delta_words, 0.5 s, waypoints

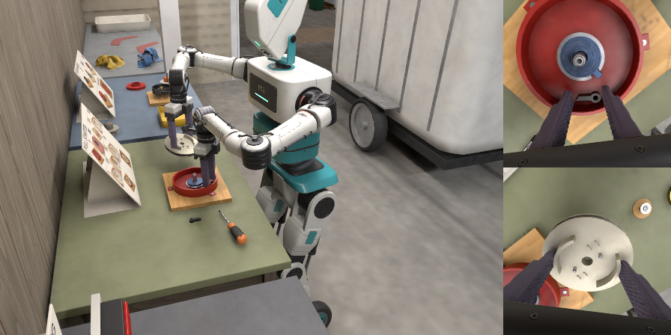R -281 764 1561, 0 100 -1, 45 1 89, 97. L -160 835 1367, 0 100 0, 30 0 96, 45. Base. Camera 1745, 0 50 87, 100 0 0

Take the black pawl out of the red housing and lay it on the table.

R right 0 close 11 L down 11 tipaway 0 B500500500
